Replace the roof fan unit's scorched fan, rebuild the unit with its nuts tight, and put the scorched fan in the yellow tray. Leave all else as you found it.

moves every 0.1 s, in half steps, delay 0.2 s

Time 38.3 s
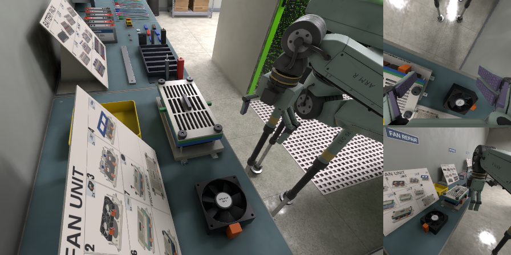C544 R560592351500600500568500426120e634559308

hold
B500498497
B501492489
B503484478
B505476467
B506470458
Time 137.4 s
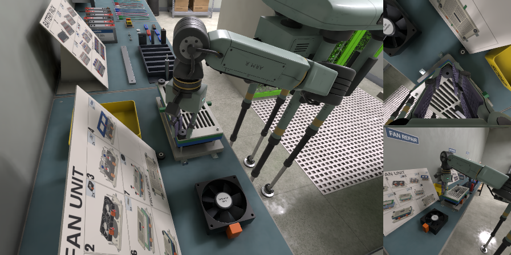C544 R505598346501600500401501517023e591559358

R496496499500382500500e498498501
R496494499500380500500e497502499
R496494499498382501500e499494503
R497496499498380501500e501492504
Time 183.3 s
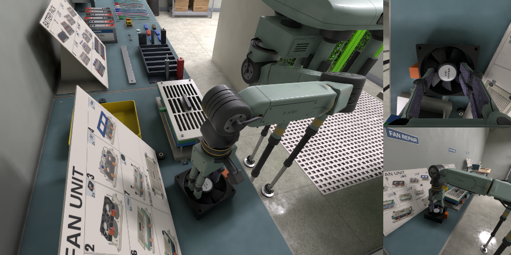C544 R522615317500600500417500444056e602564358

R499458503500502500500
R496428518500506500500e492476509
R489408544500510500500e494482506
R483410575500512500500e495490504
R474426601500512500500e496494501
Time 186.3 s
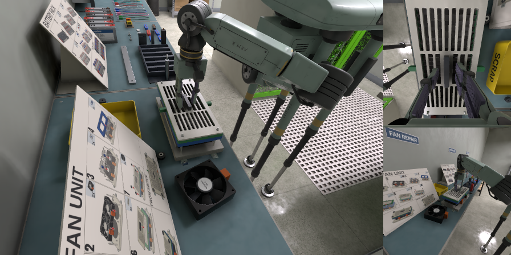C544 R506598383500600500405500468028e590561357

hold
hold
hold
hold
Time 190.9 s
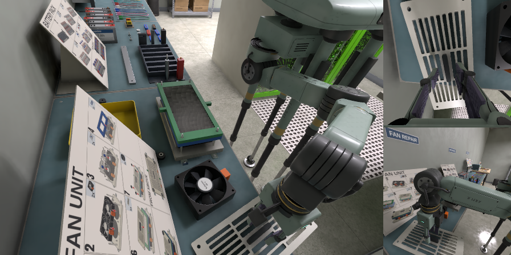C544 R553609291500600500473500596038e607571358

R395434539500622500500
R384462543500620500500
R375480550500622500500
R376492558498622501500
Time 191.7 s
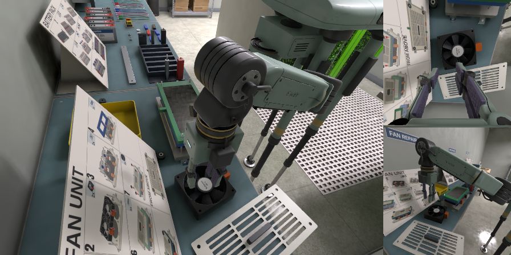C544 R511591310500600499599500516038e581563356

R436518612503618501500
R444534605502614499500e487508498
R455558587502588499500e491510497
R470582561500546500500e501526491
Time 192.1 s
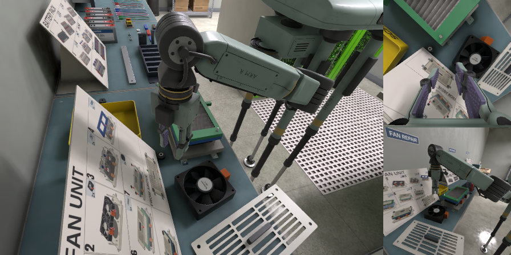C544 R496593333500600500577500437038e577565355

R483590531503512501500
R495580510
R501558502
R502536499
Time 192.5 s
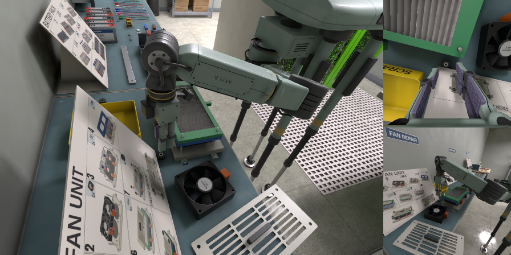C544 R490609344500600500554500416038e578571353

R499520498
hold
R500502500
hold
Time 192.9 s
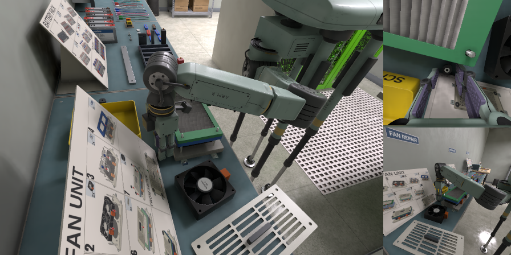C544 R490616344500600500555500416038e579574352

hold
R502502499
R502508499
R500510500
R501512502
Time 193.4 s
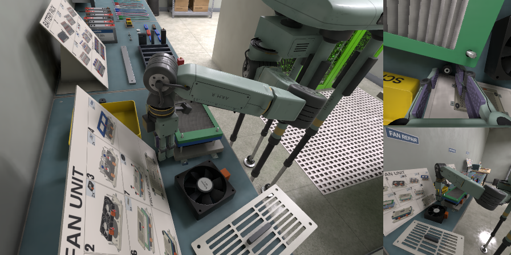C544 R491616344500600500555500416038e579574352

R501510502
R502510499
R500510500
R500512500
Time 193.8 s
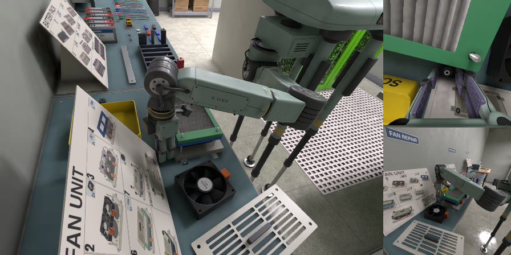C544 R491619344500600500555500416038e579575352

R500512500
R500512500
R500508500
R500504500
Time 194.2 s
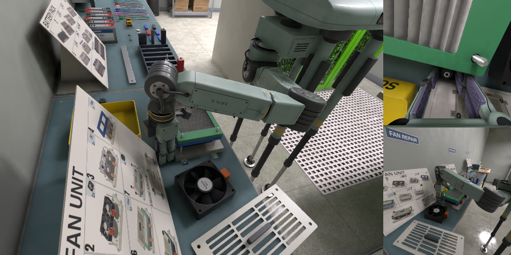C544 R491621344500600500555500416038e580576352

hold
hold
R500500500500500500477
hold
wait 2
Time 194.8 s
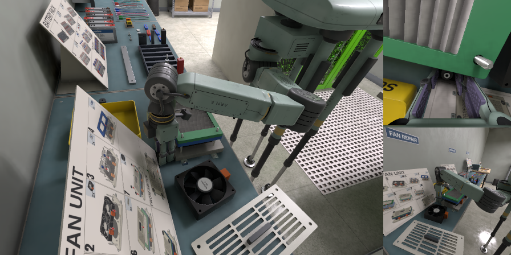C544 R491621344500600500555500416035e580576352

hold
hold
hold
hold
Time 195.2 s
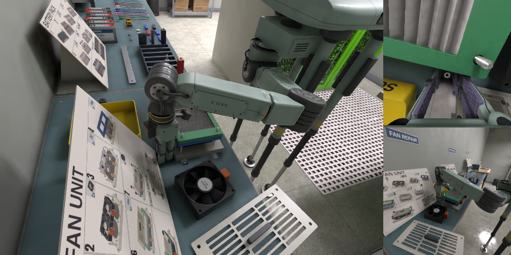C544 R491621344500600500555500416024e580576352

R500492500
R500480500
R500462500
R500444500
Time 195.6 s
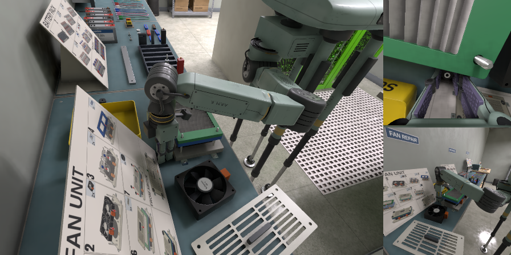C544 R491621344500600500555500416024e579576352

R498428501
R498420501
R490418509500504500500
R477424520500510500500
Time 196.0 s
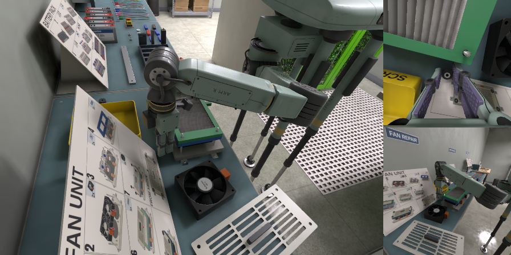C544 R491608344500600500555500416024e577569353

R461436534500516500500
R447456543499522498500
R446476545500524500500
R456490538500520500500
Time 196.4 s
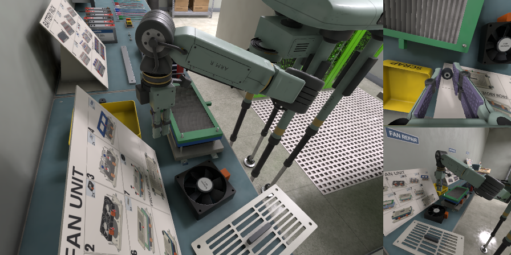C544 R485594349500600500548500412024e568562356

R472496524499512503500
R489500510
hold
R499500498502500499500
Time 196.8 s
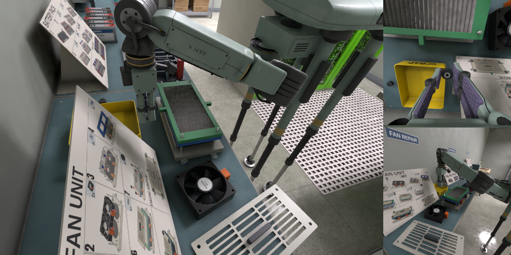C544 R477592356500600500537500407024e562562358

hold
hold
hold
B497499500
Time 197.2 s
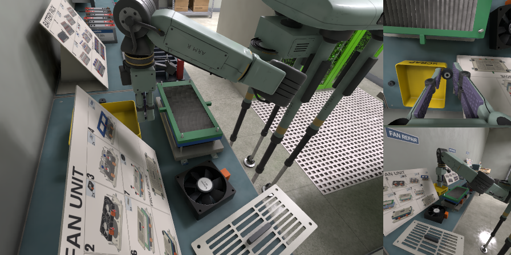C544 R477592355500600500537500407024e562562358

B489497500
B476494500
R503496503498500501500 B462490500
B451487500
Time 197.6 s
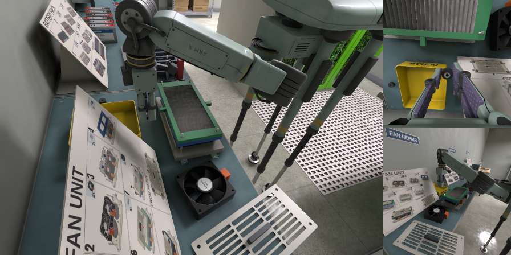C544 R480592358500600501537501407024e565562360

B443485500
B438484500
B434483500
B435483500
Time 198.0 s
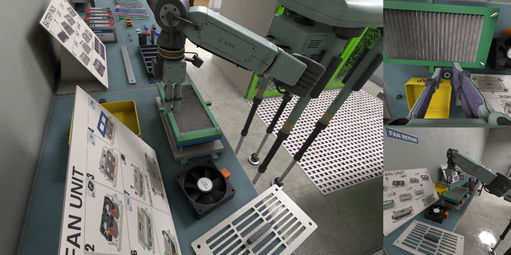C544 R499592371500600500537500407024e584562373

B439484500
B445485500
R500500500 B455488500
B465491500
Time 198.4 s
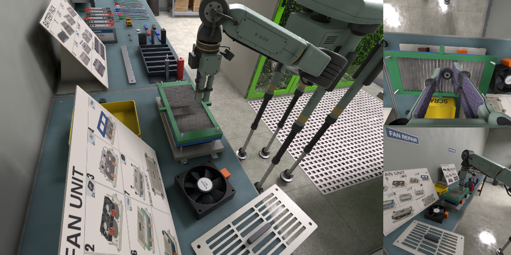C544 R522591385500600500537500407024e606562388

B478494500
B490497500
hold
hold
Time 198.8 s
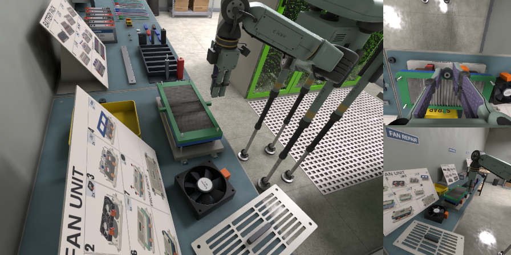C544 R531591392499600500537500407024e616562394

hold
hold
hold
hold
